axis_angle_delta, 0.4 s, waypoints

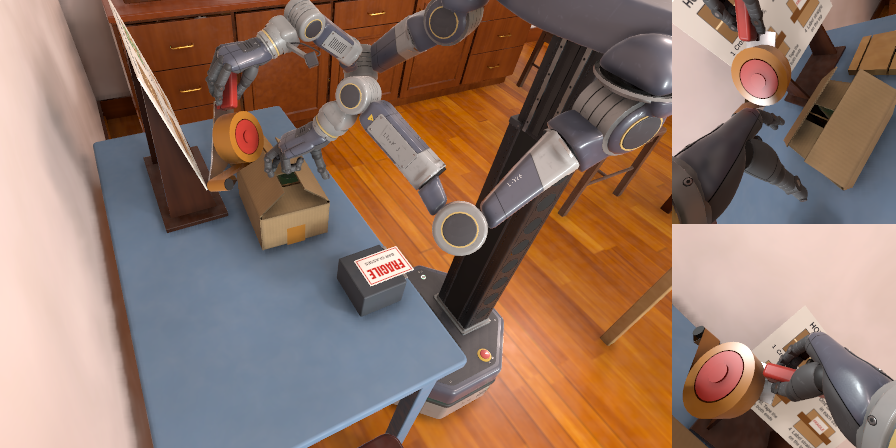R 584 -298 342, 47 -9 -88, 87 21 45, 14, tips 14 27 127, 22 59 126, 5 52 122, -10 39 112, -22 40 101. L 476 -149 220, 0 1 -100, -85 52 0, 96, tips 16 13 123, 24 -106 124, 6 -106 125, -10 -40 66, -21 -39 59. Base. Camera 772 525 825, -36 -60 -72, -89 45 7

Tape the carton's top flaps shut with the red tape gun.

right position: -1.6 -8.3 0.1; rotation: -0.58 -0.14 0.80 16.9; gripper: 0.1; thumb: -0.2 2.2 -0.5; index: -0.2 -1.3 -0.5; middle: 0.0 -0.8 -0.6; ring: 0.1 -0.6 -0.5; little: 0.4 -0.6 -0.4
left position: 0.2 -4.0 -0.1; rotation: -0.30 0.07 -0.95 1.7; thumb: 0.0 0.0 0.0; index: 0.0 0.0 0.0; ring: 0.0 0.0 0.0; little: 0.0 0.0 -0.1
base: 0.0 0.0 0.0
